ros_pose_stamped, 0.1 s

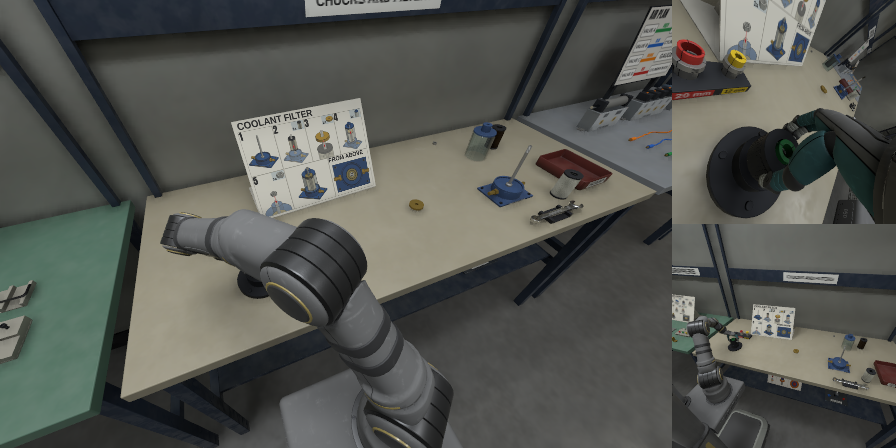R 459 164 70, 0 0 -100, 35 -94 0, 51, tips 12 7 105, 20 71 105, 5 71 105. Base. Camera 15 130 608, 65 -26 -71, -37 -93 0
pose: {position: {x: 0.4589, y: 0.1643, z: 0.0695}, orientation: {x: -0.984, y: -0.176, z: 0.000, w: 0.001}}
gripper: {position: 0.0512}
thumb: {thumb_x: 0.0118, thumb_y: 0.0070, thumb_z: 0.1045}
index: {index_x: 0.0203, index_y: 0.0708, index_z: 0.1055}
middle: {middle_x: 0.0049, middle_y: 0.0708, middle_z: 0.1050}
base: {forward: 0.0000, left: 0.0000, turn_left: 0.000}

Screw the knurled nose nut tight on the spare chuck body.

pose: {position: {x: 0.4595, y: 0.1649, z: 0.0691}, orientation: {x: -0.995, y: 0.097, z: -0.001, w: 0.001}}
gripper: {position: 0.0361}
thumb: {thumb_x: 0.0149, thumb_y: 0.0320, thumb_z: 0.1006}
index: {index_x: 0.0192, index_y: 0.0583, index_z: 0.1045}
middle: {middle_x: 0.0046, middle_y: 0.0575, middle_z: 0.1023}
base: {forward: 0.0000, left: 0.0002, turn_left: 0.000}
